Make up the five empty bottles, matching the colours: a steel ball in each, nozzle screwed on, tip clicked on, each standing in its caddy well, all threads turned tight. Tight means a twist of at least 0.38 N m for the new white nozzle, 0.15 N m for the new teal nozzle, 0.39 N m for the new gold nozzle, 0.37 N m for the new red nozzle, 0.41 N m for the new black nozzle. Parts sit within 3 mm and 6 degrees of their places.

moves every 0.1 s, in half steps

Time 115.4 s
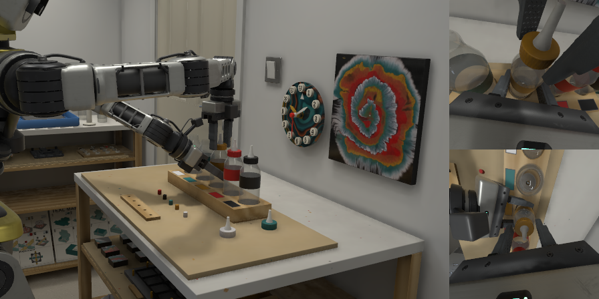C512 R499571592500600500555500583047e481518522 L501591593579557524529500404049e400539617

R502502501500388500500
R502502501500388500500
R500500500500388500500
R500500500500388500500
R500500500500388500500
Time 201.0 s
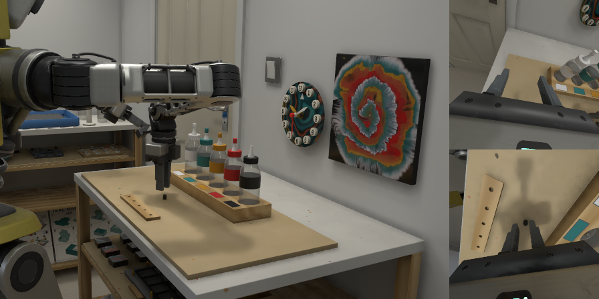C512 R461599584500600500539500592022e498521526 L437568652571557540550500413061e328519629

R504514500
R509528501
R509534501
R504530500
R500518500
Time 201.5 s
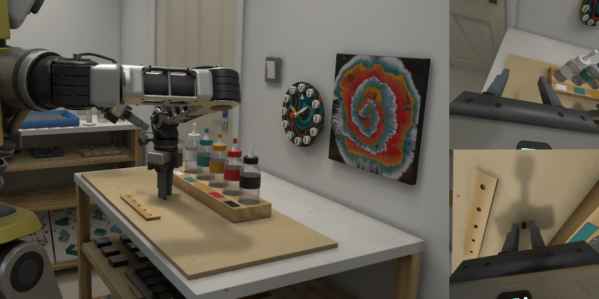C512 R463605584500600500539500592022e498524527 L437568652571557540550500413061e328519629

R500506500
hold
R500500500500500500478
R500500500
hold
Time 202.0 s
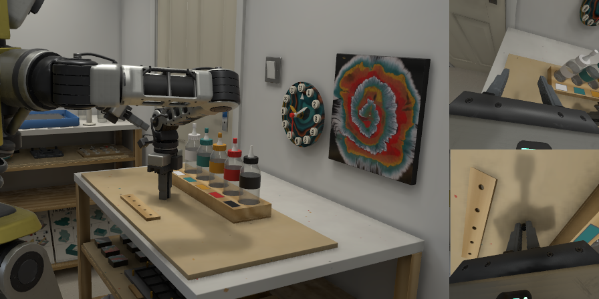C512 R462606584500600500539500592010e498525527 L437568652571557540550500413061e328519629

hold
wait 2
R500488500
R503474499
R513460494
R527450486
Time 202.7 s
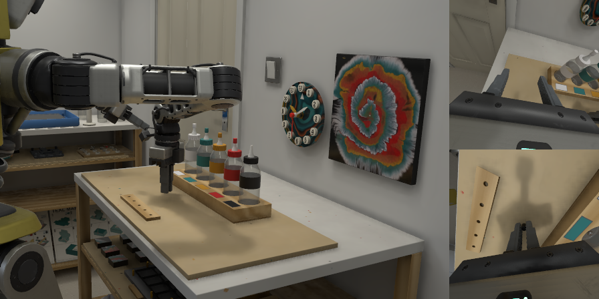C512 R464600583500600500539500592010e499523525 L437568652571557540550500413061e328519629

R549440478
R564432471
R575430466
R576430464
R576432464
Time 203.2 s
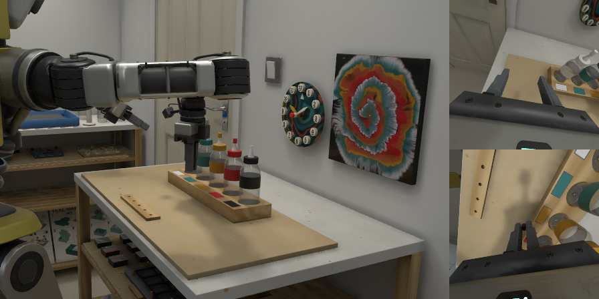C512 R482581575499600500539500592010e502517508 L437568652571557540549500413061e328519629

R578432465e502480440
R578432465
R578434465
R579438464
R581442463
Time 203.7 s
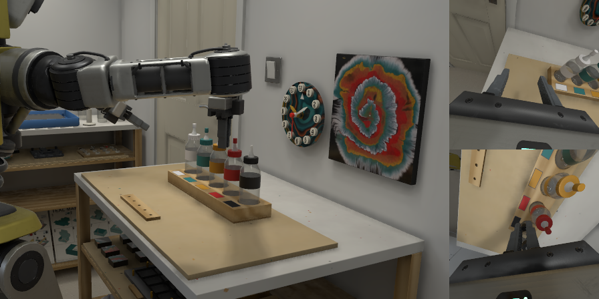C512 R504563565499600500539500592010e502513494 L437568652571557540549499413061e328519629

R581456463
R578468465
R559484473
R537492483499500497500
R516498493
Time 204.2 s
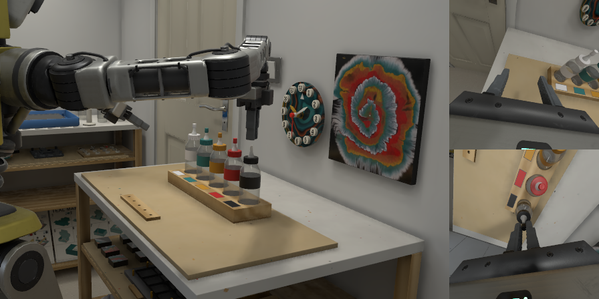C512 R519557557500600500539500592010e501513489 L437568652571557540550500413061e328519629

R506500499
hold
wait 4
R497500501
hold
hold
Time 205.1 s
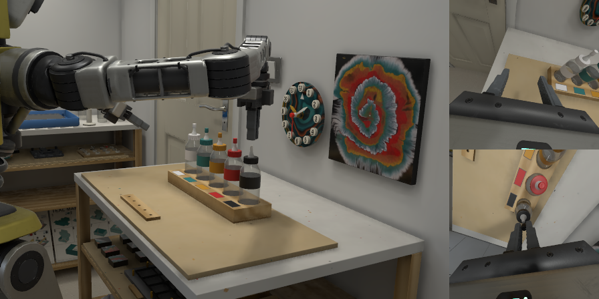C512 R519557558500600500539500592010e501513489 L437568652571557540550500413061e328519629

hold
R499506497
R499510497
R499514497
R500518500
R500524500
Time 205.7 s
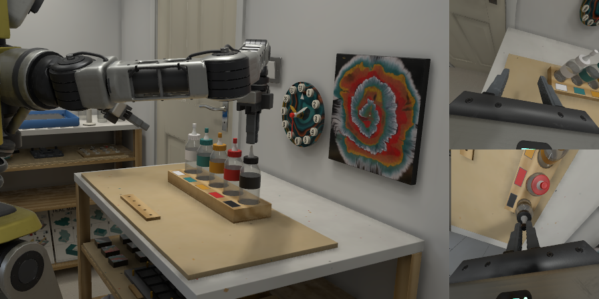C512 R519560557500600500539500592010e501514488 L437568652571557540550500413061e328519629

R500528500
R500526500
R501526498
R501526498
R502526497499498502500
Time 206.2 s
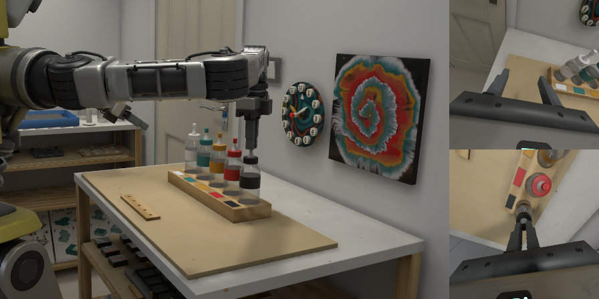C512 R518563557501600501539499592010e501515488 L437568652571557540550499413061e328519629

hold
hold
R501516498
R501508498
R501498498
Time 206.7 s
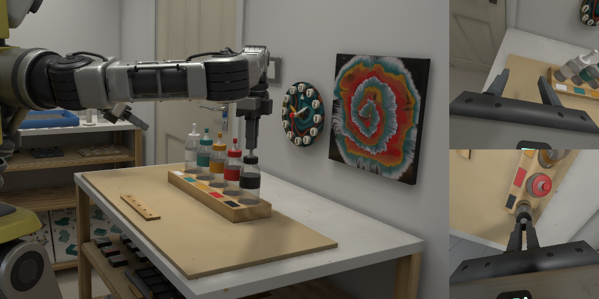C512 R519563557500600501538499593010e501515487 L437568652571557540550500413061e328519629

R501490498
hold
R500494500
hold
hold
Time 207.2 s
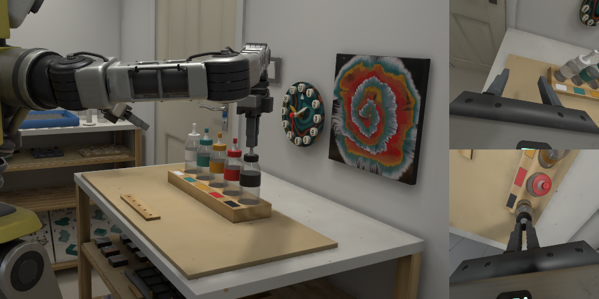C512 R519562557500600500538500593010e501515488 L437568652571557540550500413061e328519629

R500506500e498490499
R500510500e500496500
R499506502
R500504500500502500512
hold
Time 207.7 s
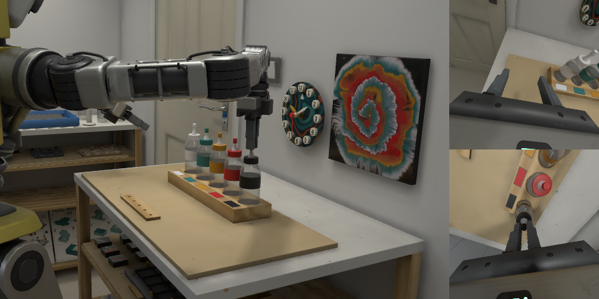C512 R519563557500600500538500592013e501514487 L437568652571557540550500413061e328519629

R500502500500500500500
hold
R500500500
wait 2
R500488500500500500540
R498474499500500500540
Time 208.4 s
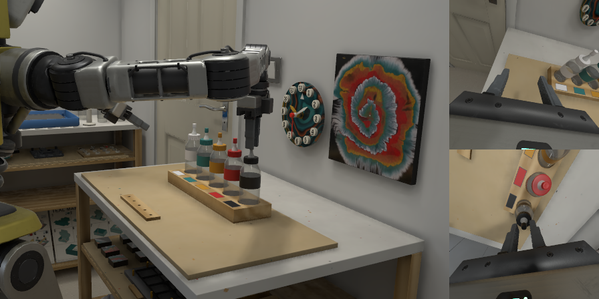C512 R519562557500600500538500592040e501514487 L437568652571557540550500413061e328519629

R488466493500500500540
R474466484500500500515
R451466470
R429468459
R421472454
